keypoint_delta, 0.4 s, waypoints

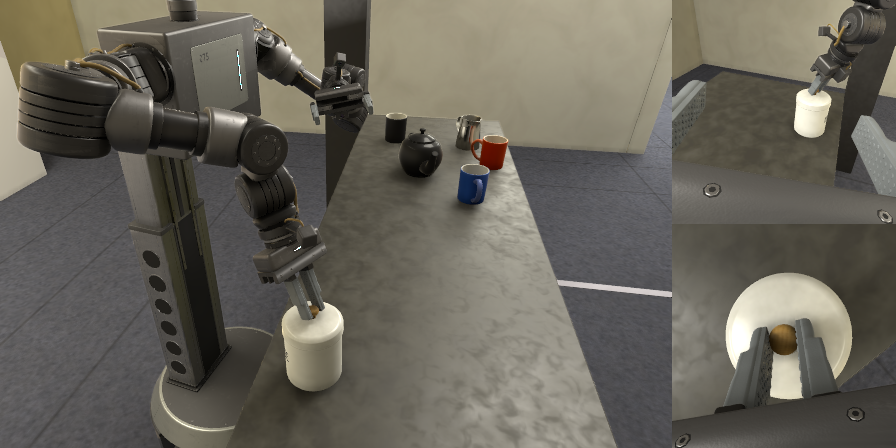R -42 507 584, 33 90 -28, -65 0 -76, 19. L 16 317 1019, 10 7 -99, -98 17 -9, 110. Camera 651, 0 51 86, 100 0 0

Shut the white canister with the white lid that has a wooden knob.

R502502496504502515485502492 L500500498501500501501500501
